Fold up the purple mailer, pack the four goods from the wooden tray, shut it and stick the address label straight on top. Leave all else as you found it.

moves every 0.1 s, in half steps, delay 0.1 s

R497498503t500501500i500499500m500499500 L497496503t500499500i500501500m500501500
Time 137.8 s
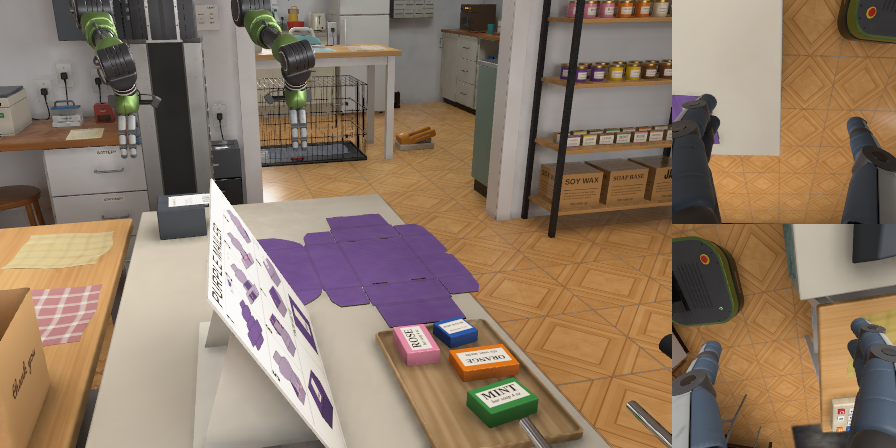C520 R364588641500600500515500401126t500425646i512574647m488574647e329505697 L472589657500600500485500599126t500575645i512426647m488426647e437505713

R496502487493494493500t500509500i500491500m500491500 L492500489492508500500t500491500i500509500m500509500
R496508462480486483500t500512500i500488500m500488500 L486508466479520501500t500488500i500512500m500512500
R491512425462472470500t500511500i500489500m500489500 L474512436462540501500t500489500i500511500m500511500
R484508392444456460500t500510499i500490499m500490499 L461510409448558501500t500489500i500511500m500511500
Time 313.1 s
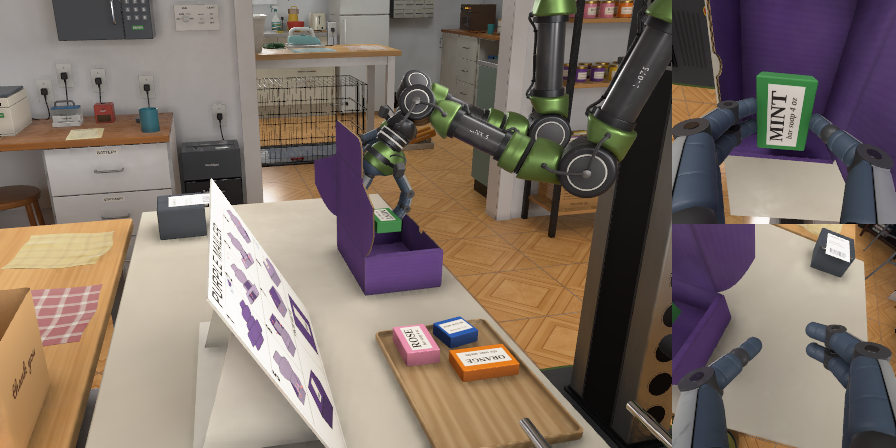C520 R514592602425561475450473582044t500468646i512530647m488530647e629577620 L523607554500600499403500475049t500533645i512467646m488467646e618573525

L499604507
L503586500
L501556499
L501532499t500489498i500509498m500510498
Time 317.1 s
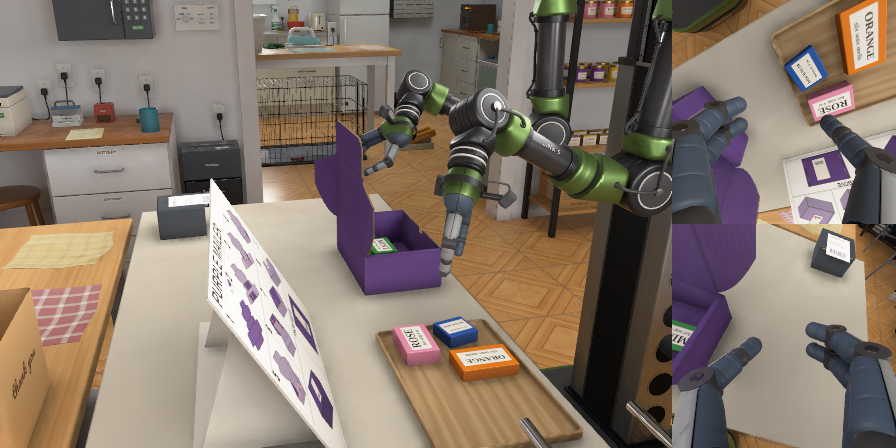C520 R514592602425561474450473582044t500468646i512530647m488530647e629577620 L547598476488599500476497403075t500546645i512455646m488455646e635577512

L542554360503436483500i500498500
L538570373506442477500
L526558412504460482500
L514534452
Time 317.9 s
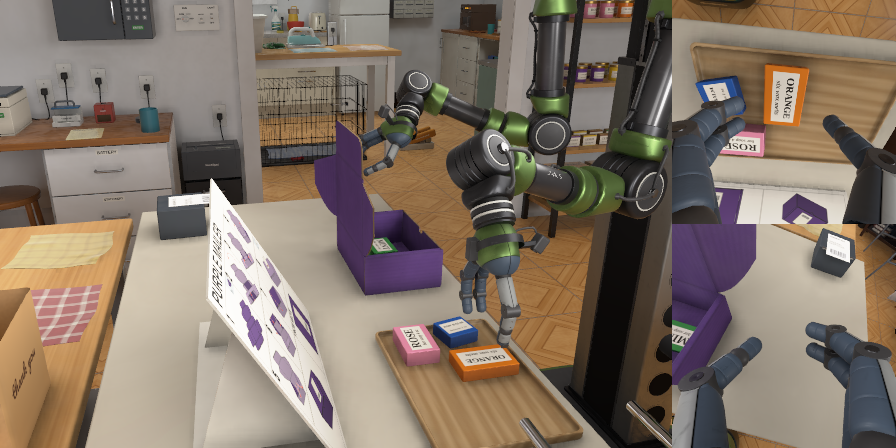C520 R514592602425561475450473582044t500468646i512530647m488530647e629577620 L556610447500600500521500402080t500549645i512452647m488452646e626575504

L500520500t500497500i500502500m500502500
L497558500500502500500t500492500i500506500m500506500
L497584500t500498500i500501500m500501500
L499588501500502500500t500493500i500505500m500505500
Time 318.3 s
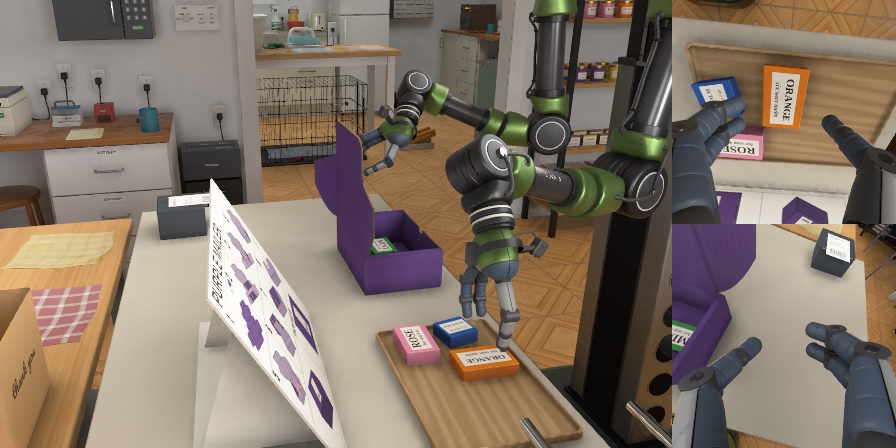C520 R514592602425561475450473582044t500468646i512530647m488530647e629577620 L555615447500600500521500402073t500545645i512455646m488455646e627576504

L499568501t500501500i500501500m500501500
L501540501i500501500m500501500
Li500499500
hold
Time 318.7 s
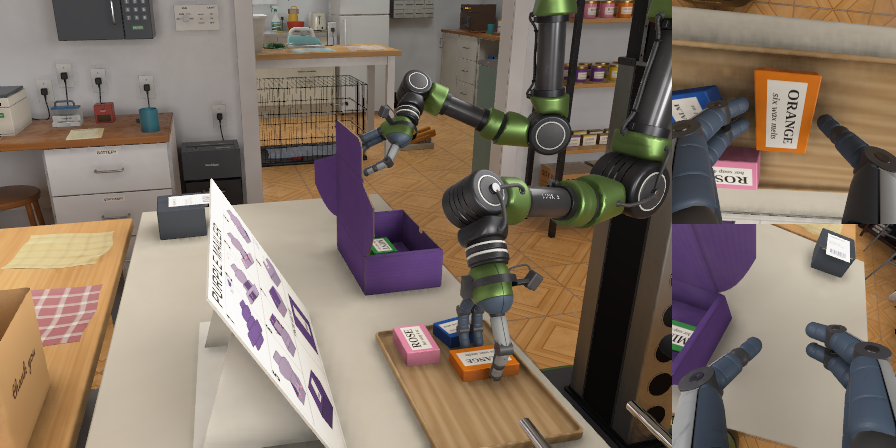C520 R514592602425561475450473582044t500468646i512530647m488530647e629577620 L555625447500600500520500402070t500544645i512457647m488457646e627576505

Lt500490500i500509500m500508500
Lt500487500i500512500m500512500
Lt500488500i500512500m500512500
L500498500t500498500i500502500m500502500
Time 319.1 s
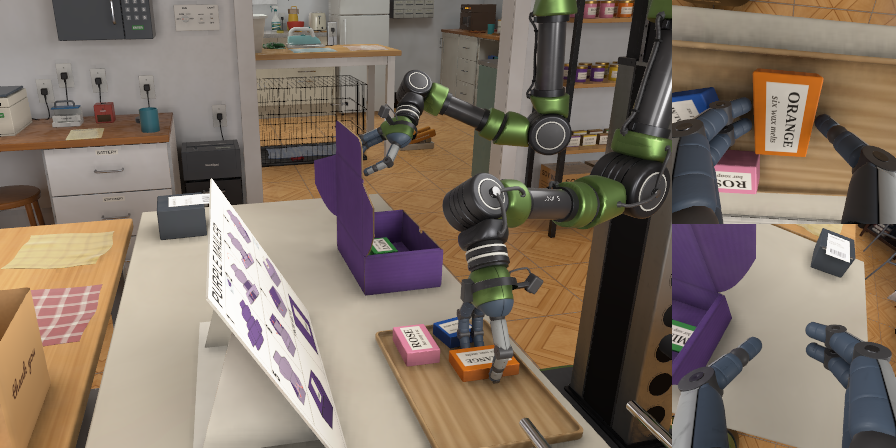C520 R514592602425561475450473582044t500468646i512530647m488530647e629577620 L555626447500600500520500402059t500538645i512462647m488462647e628576505

Lt500494499i500504499m500504499
Lt500487497i500509498m500508498
Lt500485497i500511498m500511498
Lt500484497i500513498m500512498
L501496501m500513498
L501492501
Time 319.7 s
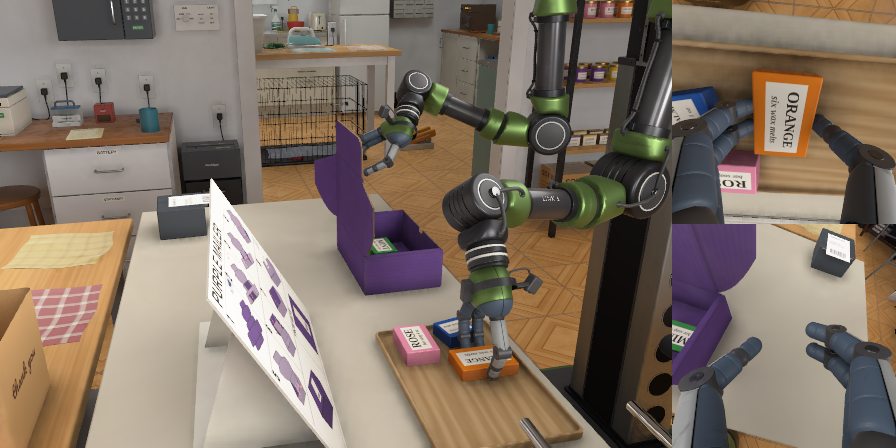C520 R514592602425561475450473582044t500468646i512530647m488530647e629577620 L555626447500600500520500402053t500535645i512465646m488465646e628576505

L501480501
L501462501
L501440501
L501418501
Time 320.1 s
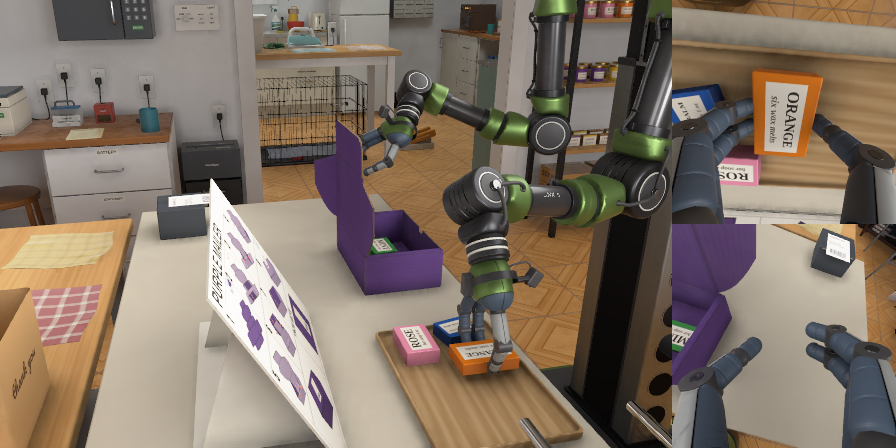C520 R514592602425561475450473582044t500468646i512530647m488530647e629577620 L555622447500600500520500402053t500535645i512465646m488465646e628576505

L503422500
L503446500
L503474500
hold
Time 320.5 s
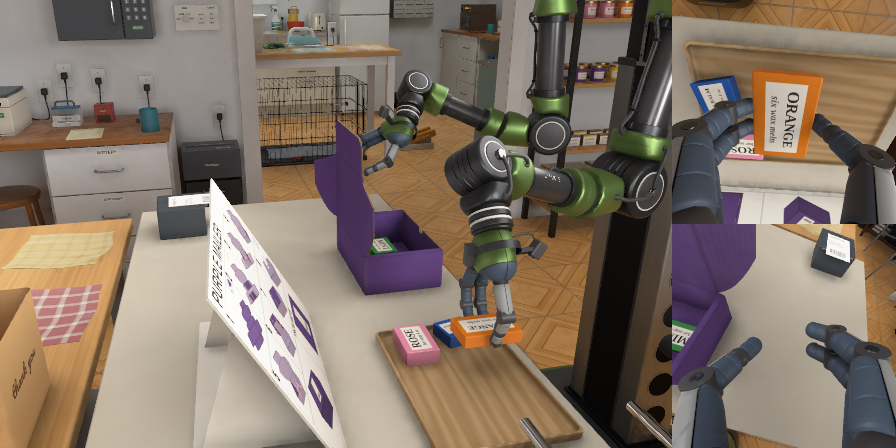C520 R514592602425561475450473582044t500468646i512530647m488530647e629577620 L555611447500600500520500402053t500535645i512465646m488465646e626575504

hold
hold
L490462535497524508500
L481430572494546517500
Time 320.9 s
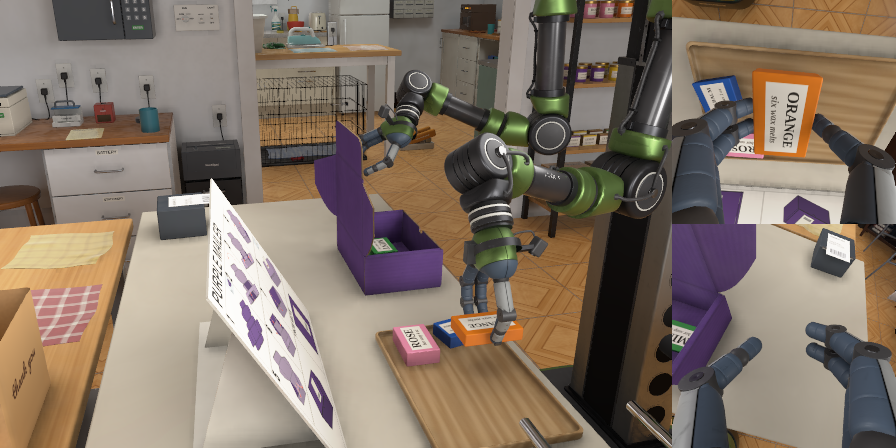C520 R514592602425561475450473582044t500468646i512530647m488530647e629577620 L555611447500600500520500402053t500535645i512465646m488465646e626575504

L474420607494566520500
L472432626496576516500
L469458640499582507500
L467480648500586500500
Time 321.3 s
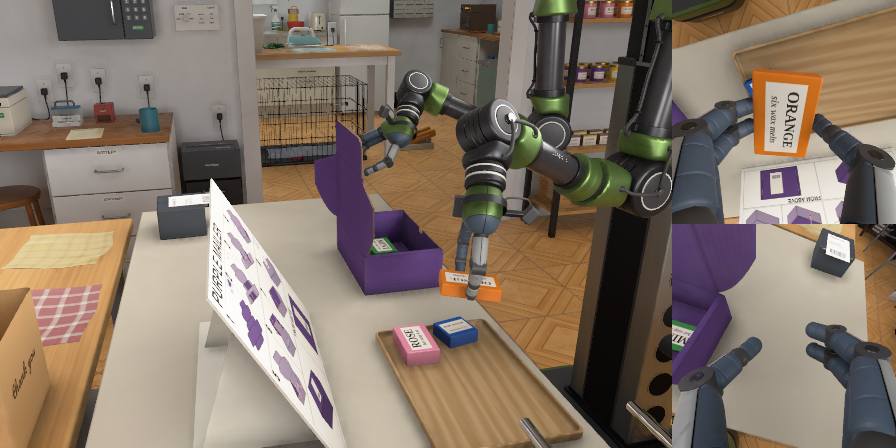C520 R514592602425561475450473582044t500468646i512530647m488530647e629577620 L550599464490600499484497401053t500535645i512465646m488465646e633577509

L464494654499588496500
L461500657497588494500
L455504657497586494500
L451506655497586494500
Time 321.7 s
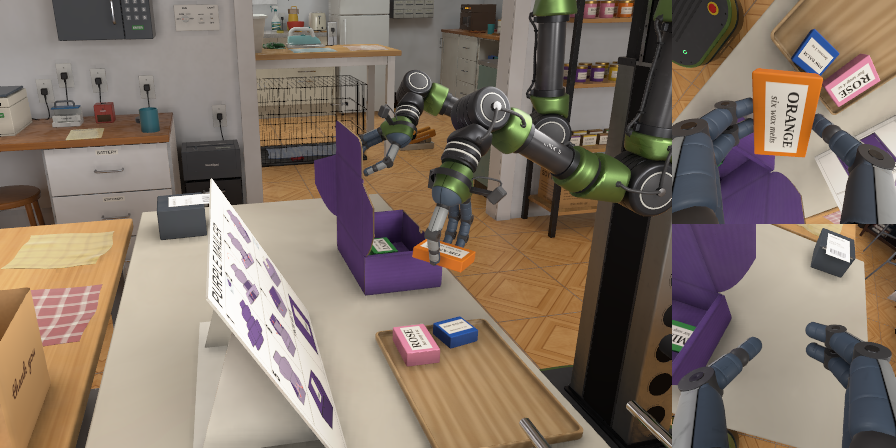C520 R514592602425561475450473582044t500468646i512530647m488530647e629577620 L544598489493600501439497421053t500535645i512465646m488465646e637577513

L447510654497584494500
L442510652496580496500
L443514647497568494500
L445522638497552494500
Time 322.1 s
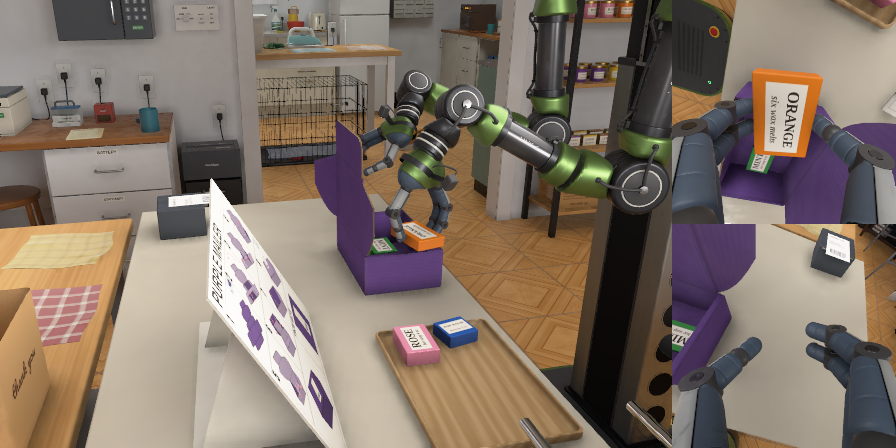C520 R514592602425561475450473582044t500468646i512530647m488530647e629577620 L535600514497600500410498457053t500535645i512465646m488465646e633577514

L458548606500534494500
L474574571501520496500
L488598537501510499500
L497608514
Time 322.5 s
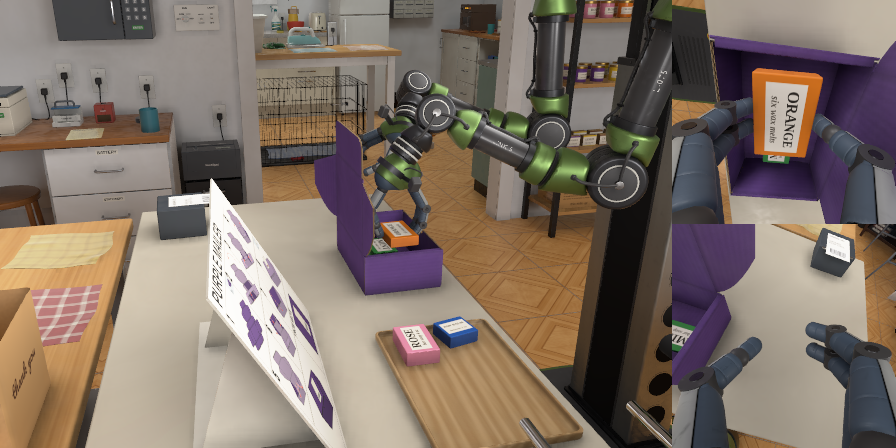C520 R514592602425561475450473582044t500468646i512530647m488530647e629577620 L528608531500600499403500475053t500535645i512465646m488465646e627576518

L501600504
L503582500
L501552499
L501530499t500489498i500510499m500510499
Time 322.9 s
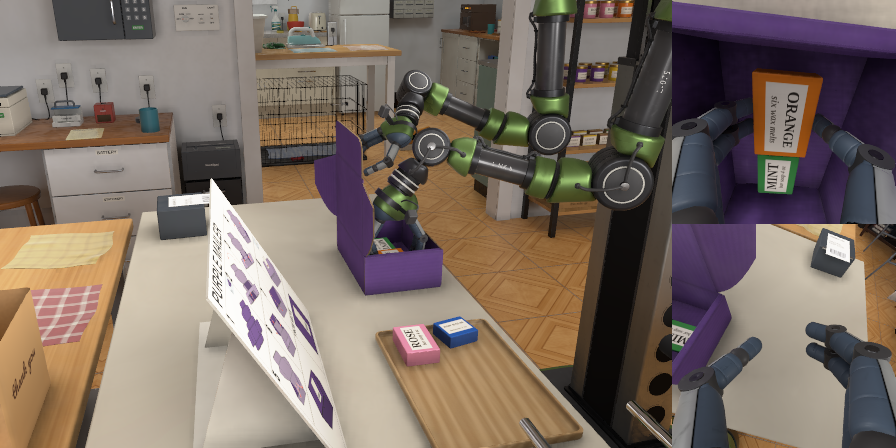C520 R514592602425561475450473582044t500468646i512530647m488530647e629577620 L528623532501600500403500477053t500535645i512465646m488465646e629576517

L501514499t500496500i500503500m500503500
Lt500501500i500499500m500499500
Lt500502500i500498500m500498500
Lt500503500i500497500m500497500
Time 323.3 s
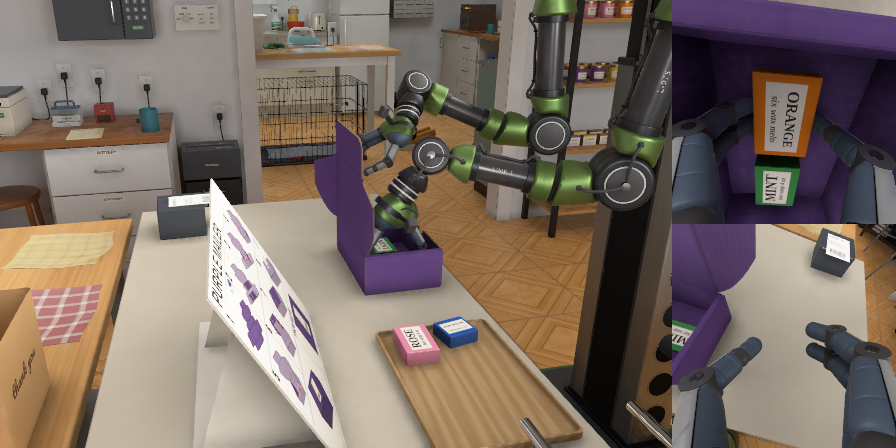C520 R514592602425561475450473582044t500468646i512530647m488530647e629577620 L528626532500600500403500476056t500536645i512463647m488463647e629576517

Lt500504500i500496500m500496500
Lt500505500i500496500m500496500
Li500498500
Li500499500m500499500
L503476500
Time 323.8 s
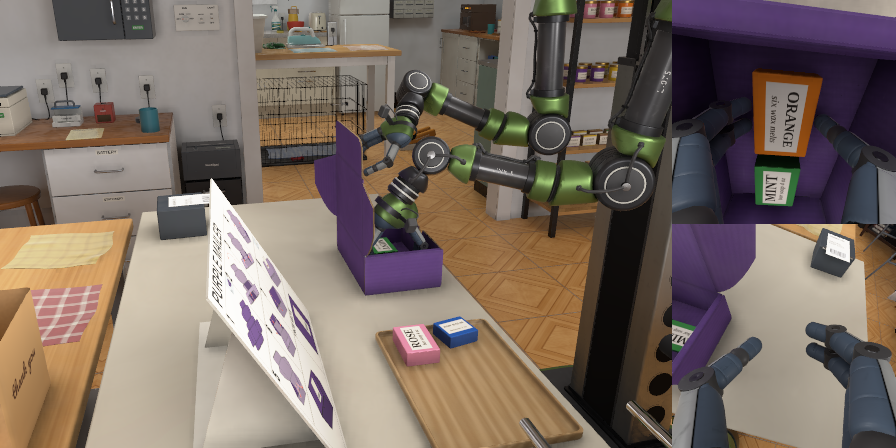C520 R514592602425561475450473582044t500468646i512530647m488530647e629577620 L528626532500600500403500476065t500541645i512459647m488459647e629576517

L503432500
L500390500
L501368499
L510378479501494501500i500499500m500499500
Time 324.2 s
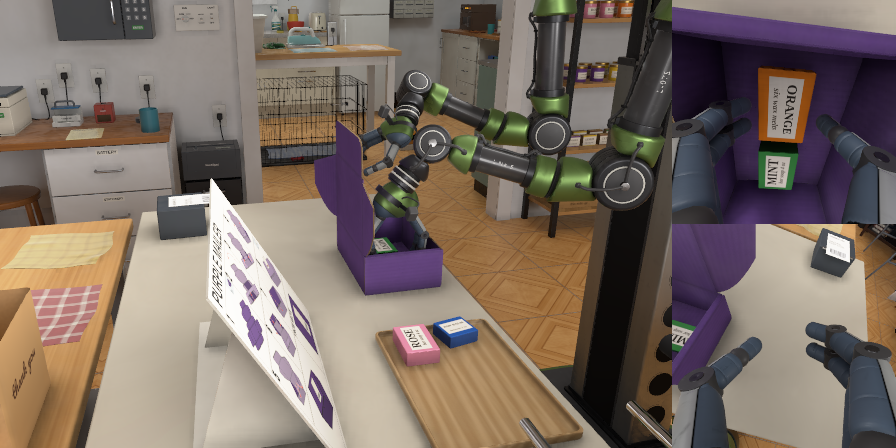C520 R514592602425561475450473582044t500468646i512530647m488530647e629577620 L528618532500600500403500476066t500542645i512459647m488459647e629576517

L526406444503484503500
L539440408507460504500t500501500i500498500
L550466383511430506500i500499500m500499500
L555480373517406509500t500502500i500498500m500498500
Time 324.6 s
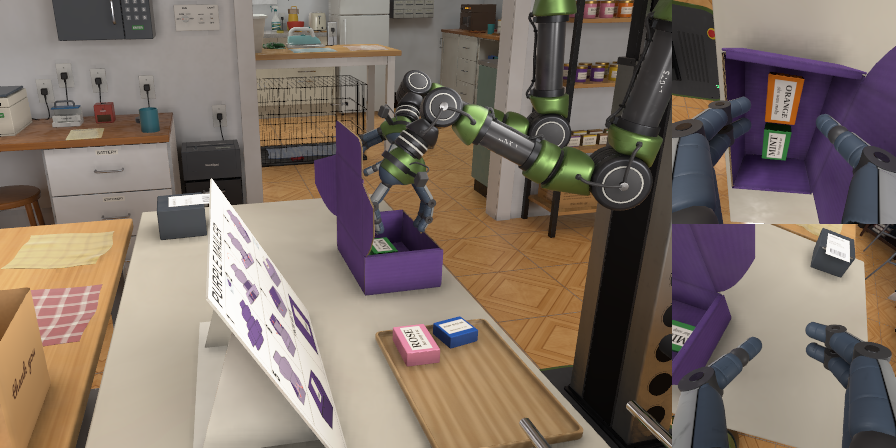C520 R514592602425561474450473582044t500468646i512530647m488530647e629577620 L531601525498600502405499468066t500542645i512459647m488459647e629576516

L556488372518390510500i500499500
L553492372518382513500t500502500i500498500
L552492373517378517500i500499500
L547502372510378518500t500502500i500498500m500499500
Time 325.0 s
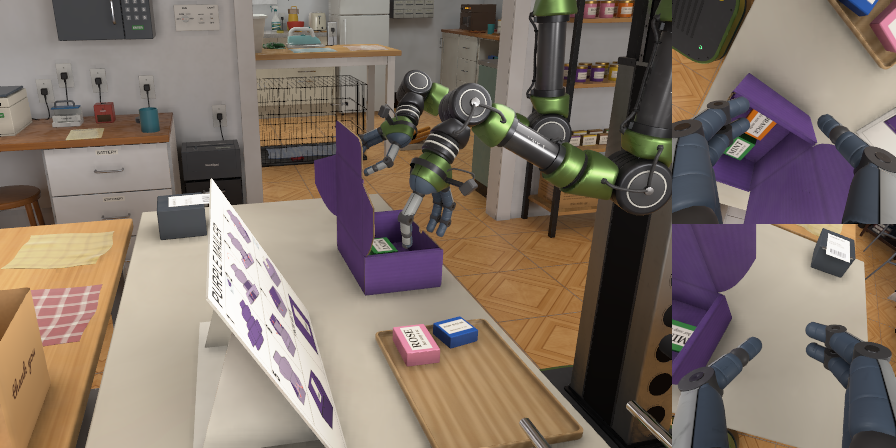C520 R514592602425561474450473582044t500468646i512530647m488530647e629577620 L539598504490599509437501422070t500544645i512457647m488457647e635577514

L539516372504380516500
L533542372499382510500i500498500m500498500
L535570373496384504500
L530572397494404500500
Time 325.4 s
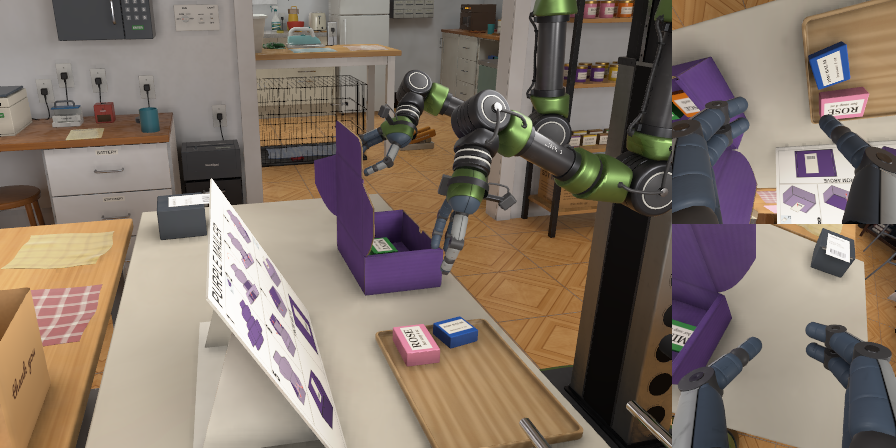C520 R514592602425561474450473582044t500468646i512530647m488530647e629577620 L546601483476597503500503400072t500545645i512456647m488456647e638577513

L523550435494438497500
hold
hold
hold
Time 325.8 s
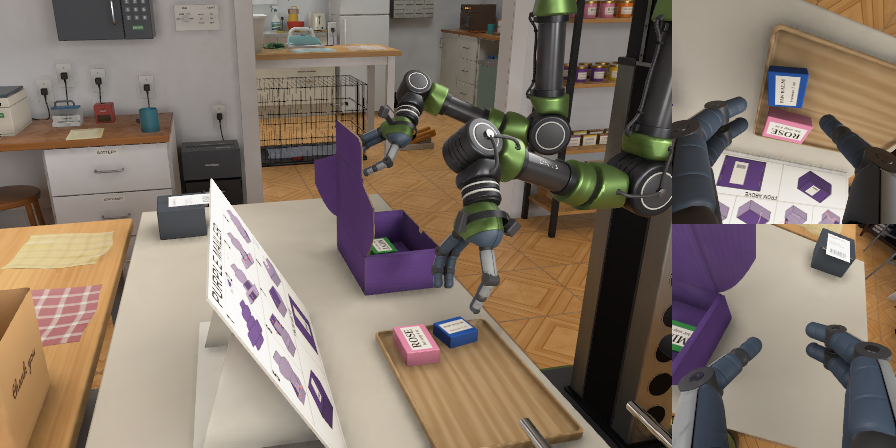C520 R514592602425561475450473582044t500468646i512530647m488530647e629577620 L549610470478597491541501409073t500545645i512455647m488455647e636577512

hold
hold
hold
L497536497t500498500i500501500m500501500
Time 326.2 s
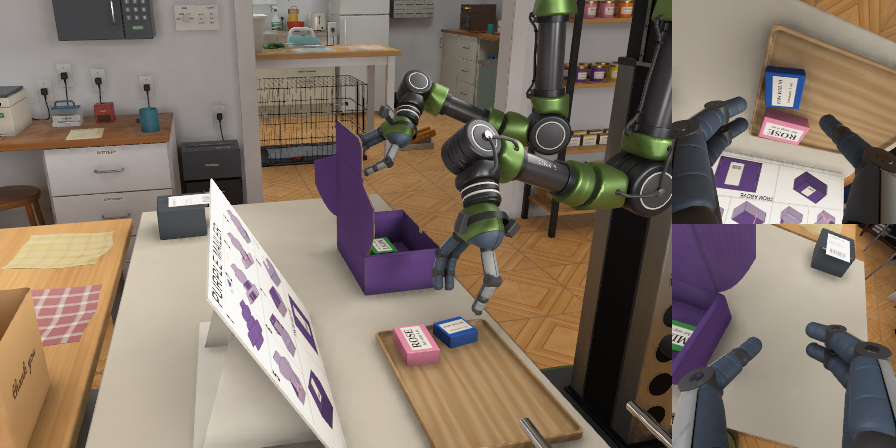C520 R514592602425561475450473582044t500468646i512530647m488530647e629577620 L550610469478597490542500409073t500545645i512455647m488455647e635577511

L494568494t500493500i500504500m500505500
L494582494500502500500t500498500i500501500m500501500
L497572494t500493500i500506500m500506500
L501548493t500500501i500503500m500502500
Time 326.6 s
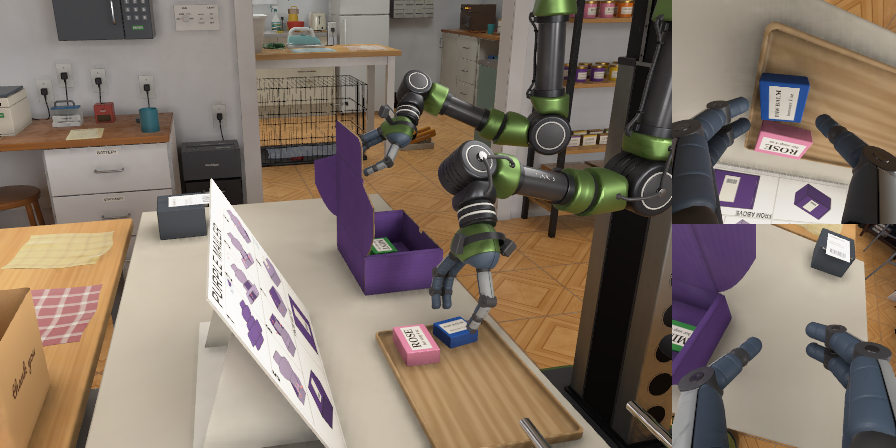C520 R514592602425561475450473582044t500468646i512530647m488530647e629577620 L549620469479597490542500409067t500541645i512457647m488458647e636577512

L506524492t500495500i500504500m500504500
L507508490t500502500i500501500m500501500
L507502490m500499500
L507502487m500499500
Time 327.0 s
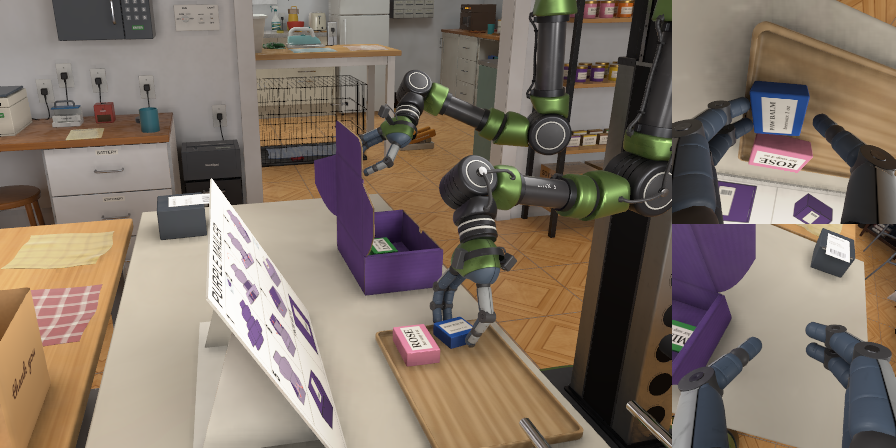C520 R514592602425561475450473582044t500468646i512530647m488530647e629577620 L549624467478597490542500409063t500539645i512458647m488461647e637577512

L507504487
L509508486i500506500
L509512486
Li500510500
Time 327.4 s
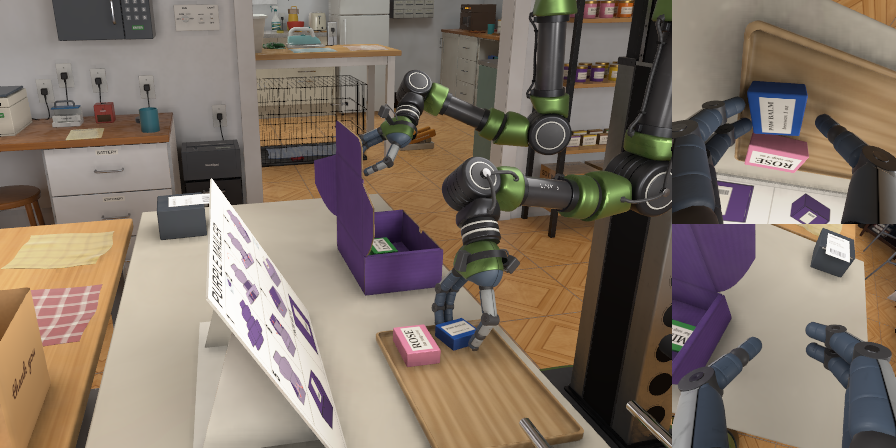C520 R514592602425561475450473582044t500468646i512530647m488530647e629577620 L550624466478597491541501409068t500541645i512453646m488460647e637577512

Lt500492500i500502500m500508500
Lt500488500i500502501m500512500
Lt500488500i500502501m500512500
Lt500501500i500505501m500499500
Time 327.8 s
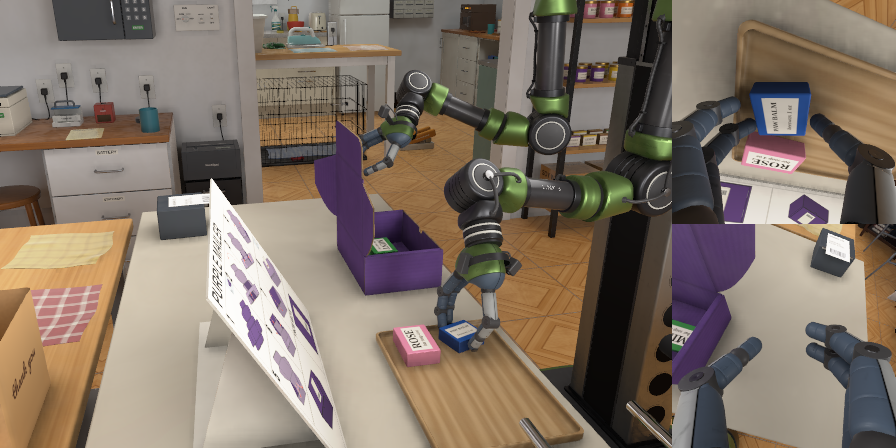C520 R514592602425561474450473582044t500468646i512530647m488530647e629577620 L550625465477597491541502409059t500533645i512449646m488467647e637577511

Lt500499499i500509501m500500499
Li500511501m500501499
L504506499t500496499m500503499
L503502497t500496499i500511501
L503488497t500495499i500512501m500504499
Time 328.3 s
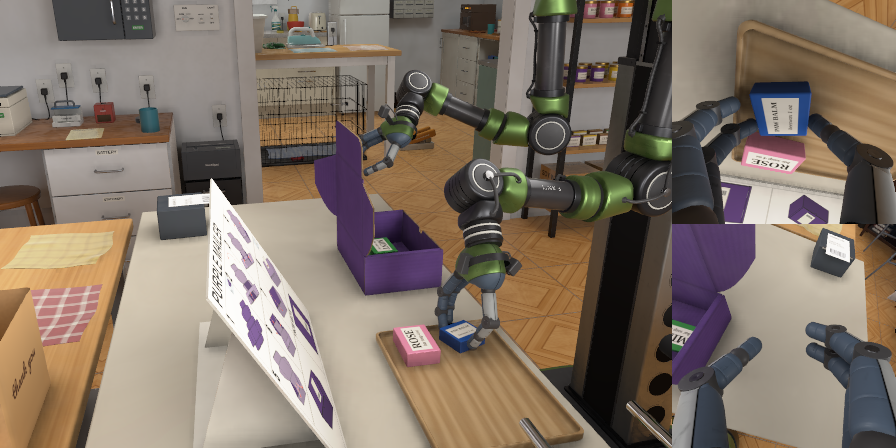C520 R514592602425561474450473582044t500468646i512530647m488530647e629577620 L550625465477597491541502409058t500532645i512449646m488466646e637577511

L503470497t500495499
L503442497t500491499i500515500m500509499
L503418500t500490498i500512499m500511498
L501420501t500488498i500510499m500514498
